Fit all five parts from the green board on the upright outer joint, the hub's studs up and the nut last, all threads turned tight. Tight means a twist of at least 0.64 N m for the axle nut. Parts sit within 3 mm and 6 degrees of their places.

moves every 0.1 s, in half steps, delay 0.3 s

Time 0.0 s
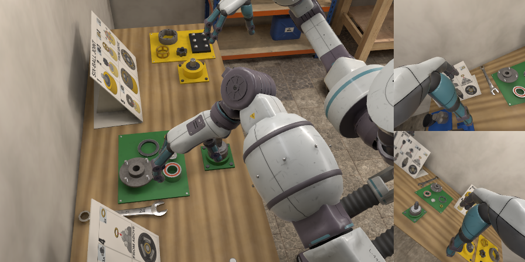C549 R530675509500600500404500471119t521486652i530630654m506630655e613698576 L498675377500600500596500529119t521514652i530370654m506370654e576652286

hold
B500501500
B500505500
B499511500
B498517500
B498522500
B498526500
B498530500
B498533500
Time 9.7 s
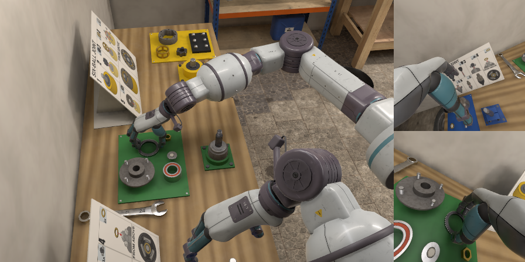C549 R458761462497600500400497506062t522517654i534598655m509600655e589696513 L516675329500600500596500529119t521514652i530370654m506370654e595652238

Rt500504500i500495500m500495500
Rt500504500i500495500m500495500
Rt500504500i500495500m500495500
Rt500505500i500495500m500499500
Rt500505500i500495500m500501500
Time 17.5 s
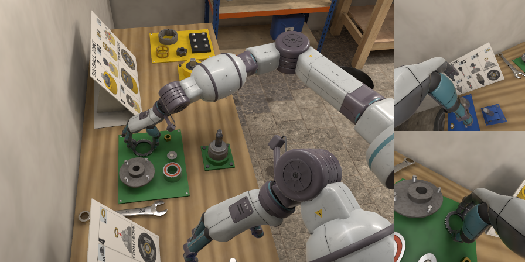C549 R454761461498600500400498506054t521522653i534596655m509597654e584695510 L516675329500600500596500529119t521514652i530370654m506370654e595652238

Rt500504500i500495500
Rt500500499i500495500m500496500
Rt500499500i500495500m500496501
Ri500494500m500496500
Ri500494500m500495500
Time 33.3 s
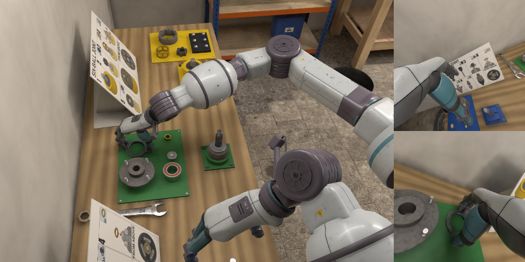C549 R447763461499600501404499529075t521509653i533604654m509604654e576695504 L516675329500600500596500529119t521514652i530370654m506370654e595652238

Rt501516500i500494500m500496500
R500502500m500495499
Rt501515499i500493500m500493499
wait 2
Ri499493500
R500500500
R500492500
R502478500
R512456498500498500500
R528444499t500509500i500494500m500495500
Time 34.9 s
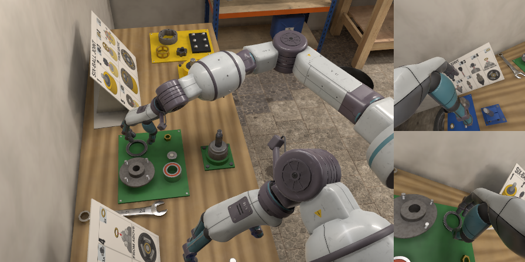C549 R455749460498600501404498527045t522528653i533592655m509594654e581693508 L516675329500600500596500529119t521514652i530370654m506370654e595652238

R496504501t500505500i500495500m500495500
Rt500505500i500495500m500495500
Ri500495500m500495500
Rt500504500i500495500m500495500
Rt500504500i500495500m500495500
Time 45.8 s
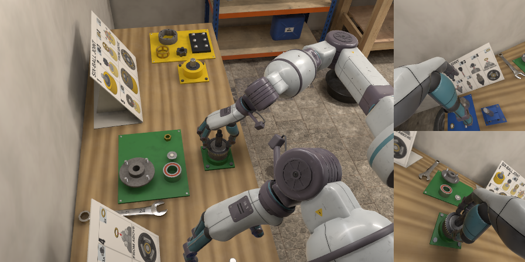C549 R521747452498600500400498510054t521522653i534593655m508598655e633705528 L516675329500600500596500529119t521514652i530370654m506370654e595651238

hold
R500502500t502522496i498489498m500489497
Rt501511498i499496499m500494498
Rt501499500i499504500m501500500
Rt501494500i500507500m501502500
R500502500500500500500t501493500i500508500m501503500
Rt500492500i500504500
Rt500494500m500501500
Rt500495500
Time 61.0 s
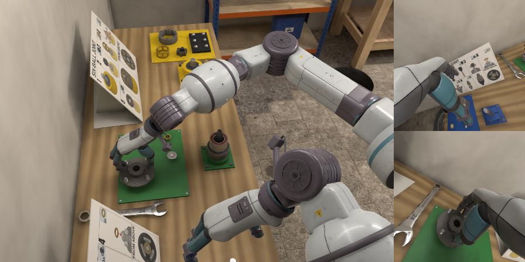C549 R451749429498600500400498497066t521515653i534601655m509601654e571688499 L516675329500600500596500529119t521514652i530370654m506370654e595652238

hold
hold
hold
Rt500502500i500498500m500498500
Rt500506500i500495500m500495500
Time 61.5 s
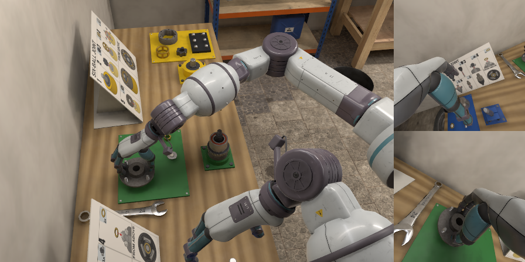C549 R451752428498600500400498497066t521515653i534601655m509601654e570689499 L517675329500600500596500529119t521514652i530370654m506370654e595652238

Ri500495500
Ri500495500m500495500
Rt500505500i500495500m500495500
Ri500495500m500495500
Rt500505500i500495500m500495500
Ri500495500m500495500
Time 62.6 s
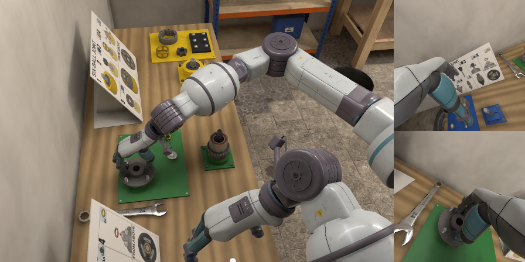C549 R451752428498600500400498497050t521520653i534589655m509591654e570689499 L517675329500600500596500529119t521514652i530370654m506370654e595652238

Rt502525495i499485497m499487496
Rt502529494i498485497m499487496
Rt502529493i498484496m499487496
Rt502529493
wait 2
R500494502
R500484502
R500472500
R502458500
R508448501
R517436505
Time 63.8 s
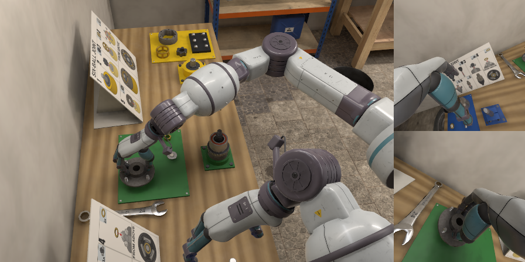C549 R451752429498600500400498497045t521524653i534588655m509589654e570689500 L516675329500600500596500529119t521514652i530370654m506370654e595652238

R537428512
R559426520
R576430525e552508541
R585432529e561510544
R589438530e563512543
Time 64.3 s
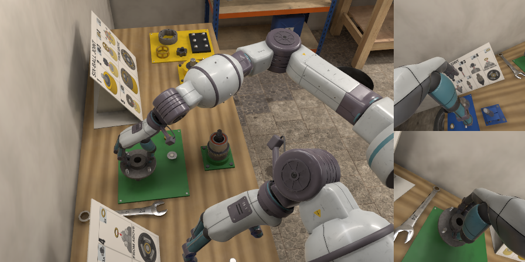C549 R454739430498600500400498497045t521523653i534588655m509589654e574686502 L516675329500600500596500529119t521514652i530370654m506370654e595652238

R589440530e564510539
R591448530502500498500
R593448530
R595452531
R595454531
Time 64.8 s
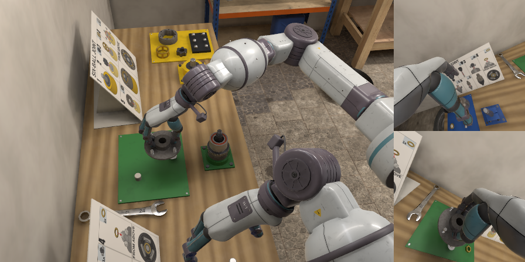C549 R474725437497600500400497497045t521523653i534588655m509589654e591689514 L516675329500600500596500529119t521514652i530370654m506370654e595652238

R597458531
R595462531
R587472529
R574480525
R556490518
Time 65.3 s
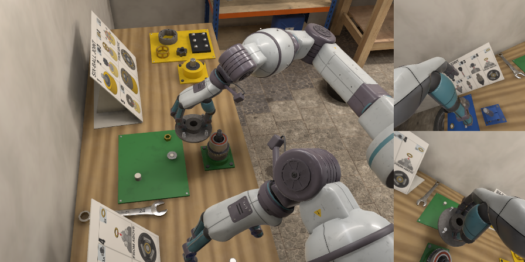C549 R499714445497600500400497497045t521523653i534588655m509589654e609695523 L516675329500600500596500529119t521514652i530370654m506370654e595652238

R541496513
R524502508e521504506
R511504504
R504502499
R502498500
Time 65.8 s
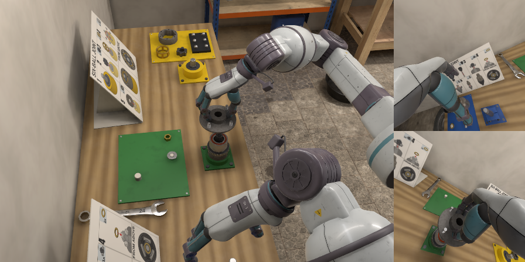C549 R519710452497600500400497497045t521523653i534588655m509589654e623704526 L516675329500600500596500529119t521514652i530370654m506370654e595652238

hold
hold
hold
hold
R502492498
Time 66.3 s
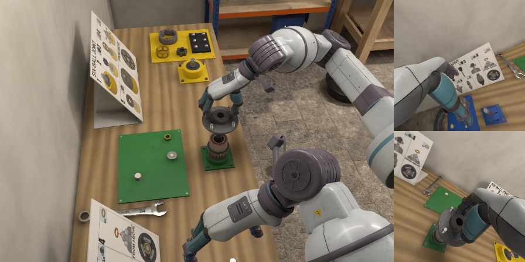C549 R521712453498600500400498497045t521523653i534588655m509589654e625704527 L516675329500600500596500529119t521514652i530370654m506370654e595652238

hold
R502490498
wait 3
R502502500
R500510500
R500520500498500500500
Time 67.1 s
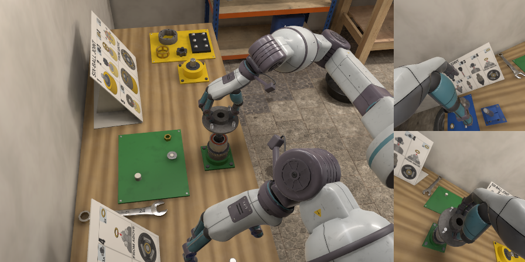C549 R521712452498600500400498497045t521523653i534588655m509589654e624704527 L516675329500600500596500529119t521514652i530370654m506370654e595652238

R502526500
R502528500
R502528500
R502530500
R502530500
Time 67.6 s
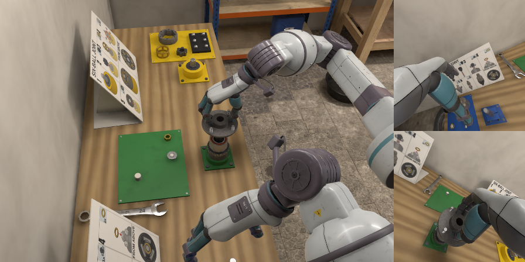C549 R521718452498600499400498497045t521523653i534588655m509589654e627705527 L516675329500600500596500529119t521514652i530370654m506370654e595652238

R500530500
R500528500
R502528500
R500524500
R500516500
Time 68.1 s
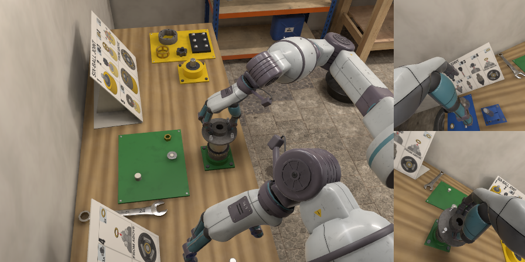C549 R521727453498600499400498497045t521523653i534588655m509589654e630708528 L516675329500600500596500529119t521514652i530370654m506370654e595652238

R500508500
R500500500
R500498502
hold
hold
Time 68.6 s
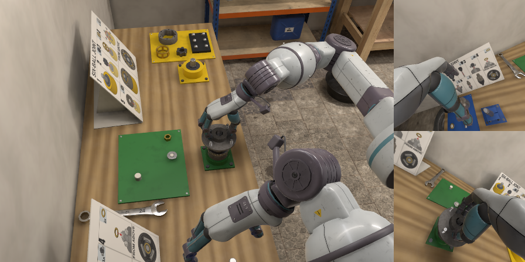C549 R521734452498600499400498497045t521523653i534588654m509589654e632709528 L516675329500600500596500529119t521514652i530370654m506370654e595652238

hold
R500504500t501515498i499492499m500494499
Rt499500500i500499500m500499500
R500504502t500499500i500501500m500501500
hold
Rt500500499i500501500m500501500
Rt500499500i500501500m500501500
Rt500496500i500505500m500505500
Rt500493501i500510500m500508500
Rt500493500i500508500
Rt500494500i500504500
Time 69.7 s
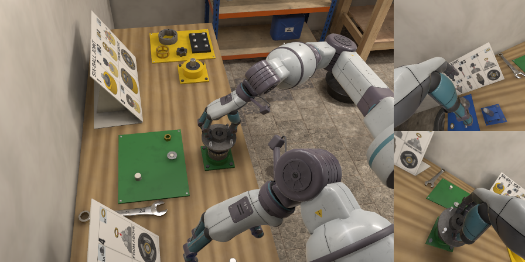C549 R521734452498600499400498497049t521521653i534590655m509591654e632709528 L516675329500600500596500529119t521514652i530370654m506370654e595652238

Rm500501500
R502504500
hold
Rt500499501
hold
Rt500500501
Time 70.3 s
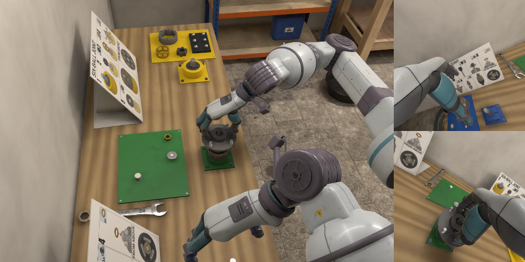C549 R521734452498600499400498497063t521515653i534599655m509599654e632709528 L516675329500600500596500529119t521514652i530370654m506370654e595652238

hold
R500496500
R500480500
R482470499t500503499i500496500m500497500
R445470498t500505499i500495500m500495500
R414486496500504500500i500495500
R397508495500506500500t500505500i500496500m500495500
R387526496500506502500t502517500m500499500
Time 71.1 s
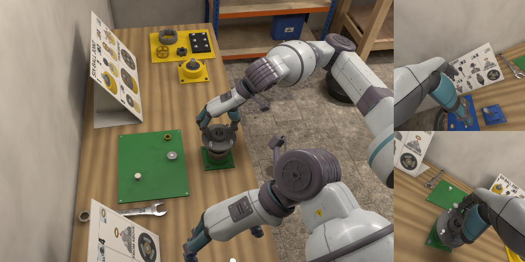C549 R519731453498600499400498497062t521516654i534598655m509598654e630708528 L516675329500600500596500529119t521514652i530370654m506370654e595652238

R384548499501506504500t503525500i499498499m500499499
R390570498501506504500
R416560497501506506500t501509499i500498499m500498499
R447548500501504506500t500498501i500500501m500500501
R471542499501504506500t499500501m500499501
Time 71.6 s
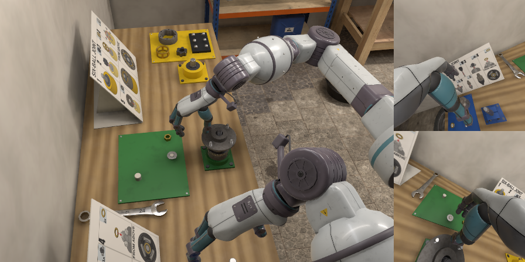C549 R494732451500600499400500501054t521518653i534592655m509593654e609697523 L517675329499600500596501529119t521514652i530370654m506370654e595652238

R484536501501502504500t500507499i500497500m500497500
R492530501t500502500i501500500m500499500
R496518501i500501500
R500508500i500502500
R502504500
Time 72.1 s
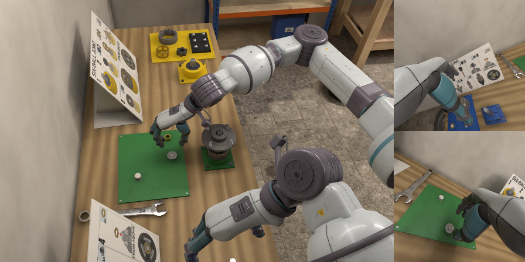C549 R480744451498600500400498505048t522523654i533591655m509592654e600694519 L517675329500600500596500529119t521514652i530370654m506370654e595652238

hold
hold
hold
hold
hold
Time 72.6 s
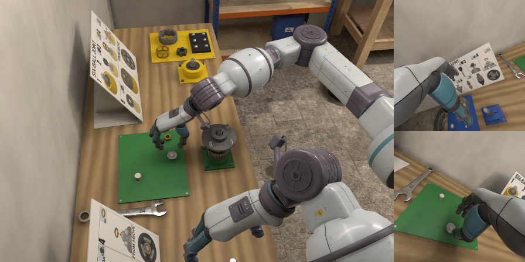C549 R479748451498600500400498505045t522525653i534591654m509591654e600694519 L517675329500600500596500529119t521514652i530370654m506370654e595652238

R500500500
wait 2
R500512500
R500526500
R500544500
R502552500
R502550500
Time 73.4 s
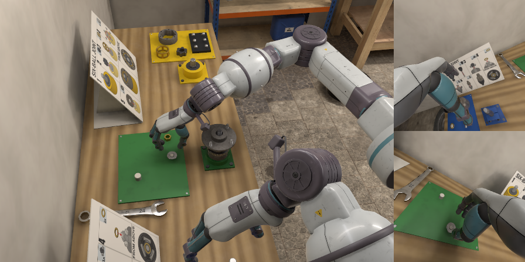C549 R479749451498600500400498505045t522525653i534591654m509591654e600694519 L516675329500600500596500529119t521514652i530370654m506370654e595652238

R500540500
R500526500e497508496
R500516500e500508498
Re500504498
hold
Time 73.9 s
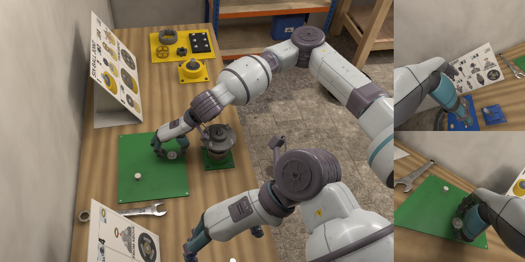C549 R479761451498600500400498505046t522525653i534591654m509591654e600695519 L516675329500600500596500529119t521514652i530370654m506370654e595652238

hold
R500502500
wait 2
Rt500505500i500497500m500497500
Rt500506500i500495500m500495500
hold
Rt500505500i500495500m501495500
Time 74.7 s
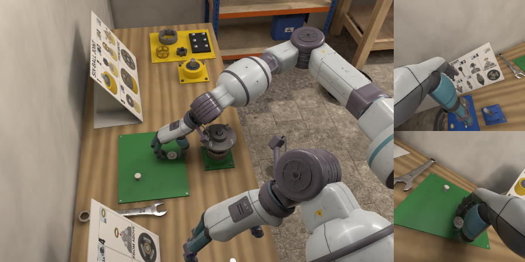C549 R479763451498600500400498505046t522525653i534591654m509591654e600696519 L516675329500600500596500529119t521514652i530370654m506370654e595652238

Rt500505500i500495500m501496500
Rt500501500i500495500m500495500
Rt500500499i500495500m500495500
Ri500495500m500495500
Ri500501500m500495500
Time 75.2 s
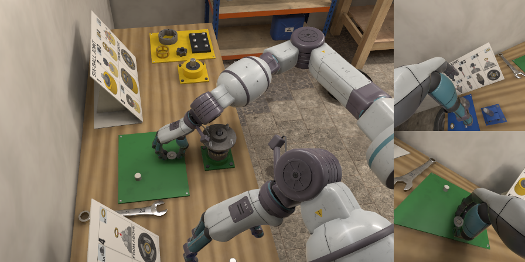C549 R479763451498600500400498505032t522531654i534583655m509583654e600696519 L516675329500600500596500529119t521514652i530370654m506370654e595652238

Rt500505500i500500499m500500499
Rt501510499i499498499m500499499
Rt501513498i499495499m500498498
Rt500509498i499496499
Rt500509498i500495499m499496499
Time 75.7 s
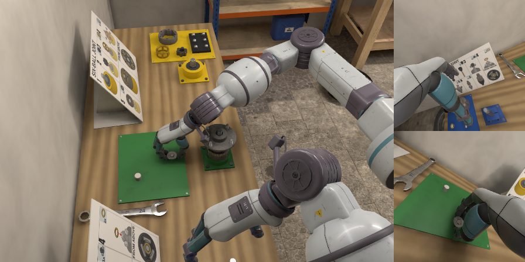C549 R479763451498600500400498505030t521530653i534581654m509579655e600696519 L516675329500600500596500529119t521514652i530370654m506370654e595652238

hold
hold
R500490500t501510498m500496499
R500476500
R500460500i499495499
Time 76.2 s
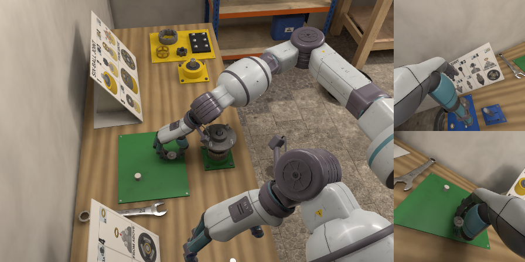C549 R479763451498600500400498505028t521532653i534580654m509580654e600696519 L516675329500600500596500529119t521514652i530370654m506370654e595652238

R502446500500502500500
R506424499t501510498
R512404500
R529398501500502500500t501511497i499494498m500495498
R543402502t501512497
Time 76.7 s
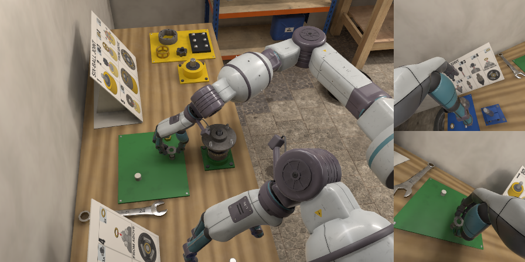C549 R480753451498600500400498506027t521533653i534580655m509580654e600696519 L516675329500600500596500529119t521514652i530370654m506370654e595652238

R562412503502502498500
R578426504502504498500
R590444504e548518520
R598462504e556520518 Le502496500
R596482503502502498500
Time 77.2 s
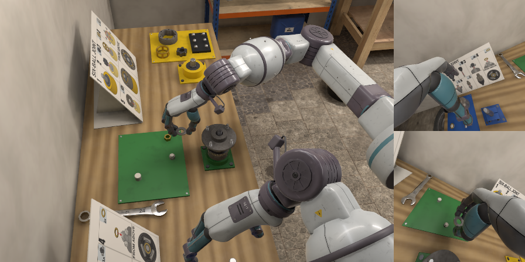C549 R489730451497600500400497507027t521533653i534580654m509580654e606696521 L516675329500600500596500529119t521514652i530370654m506370654e595652238

R588498504
R565504502
R547514501
R529518501
R514516499
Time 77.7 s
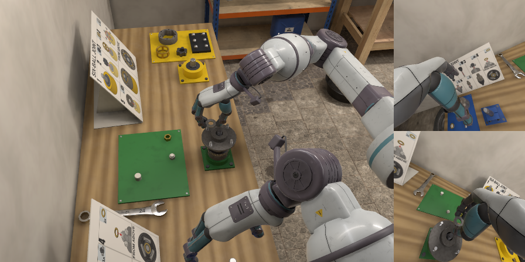C549 R515721452496600501401496510027t521533653i534580654m509580654e621703526 L516675329500600500596500529119t521514652i530370654m506370654e595651238

R504510501
R500506500500500498500
hold
hold
hold
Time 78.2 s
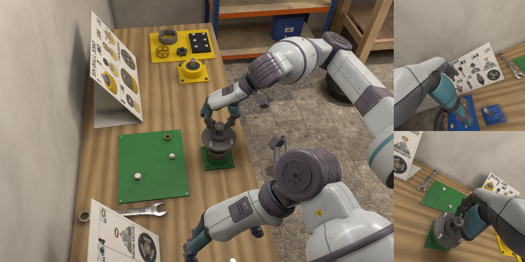C549 R521724453497600501400497510027t521533653i534580654m509580654e627706527 L516675329500600500596500529119t521514652i530370654m506370654e595651238

R502508500498500500500
R504516499
R504522501
R502522500
R500520500
R500516500
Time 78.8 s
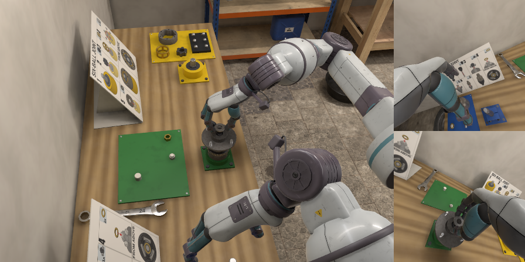C549 R521726452498600500400498510027t521533653i534580654m509580654e628707527 L516675329500600500596500529119t521514652i530370654m506370654e595651238

R500510500
R500506500
hold
hold
hold
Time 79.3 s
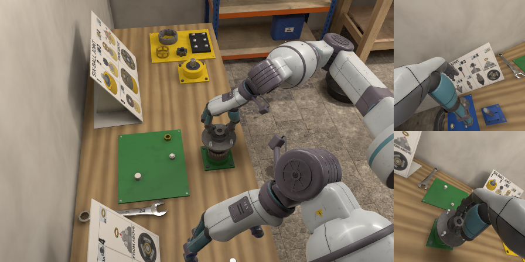C549 R521730452497600500400497509027t521533653i534580654m509579654e629708528 L516675329500600500596500529119t521514652i530370654m506370654e595651238

Rt501506499i499497499m500498499
R500506502t500501500i500501500m500500501
Rt500499500m500501500
Ri500501500
Rt500499500i500501500m500502500
R500506500i500502500m500502500
Rt500497500i500505501m500505501
